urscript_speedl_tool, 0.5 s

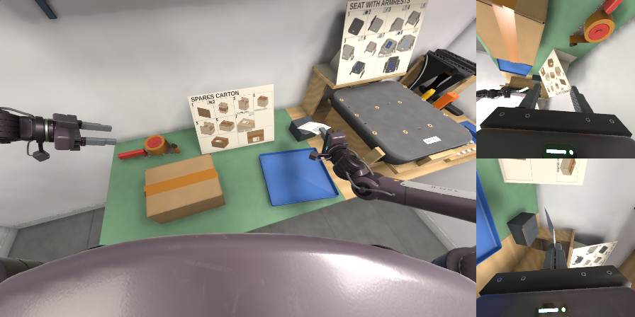R 351 495 452, -1 24 97, -18 -95 24, 0. L -429 403 351, 63 64 44, -57 0 82, 60. Base. Head 0 57. Camera 1488, 0 84 54, 100 0 0

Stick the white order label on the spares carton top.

speedl(in_tool([0.269, 0.043, -0.117, -0.05, 0.79, -0.38]), a=5) # right
rq_move(255) # right
speedl(in_tool([0.001, 0.001, 0.001, 0.00, 0.00, 0.00]), a=5) # left
rq_move(116) # left
set_base([0.000, 0.000, 0.000])
set_head([0.00, 0.00])
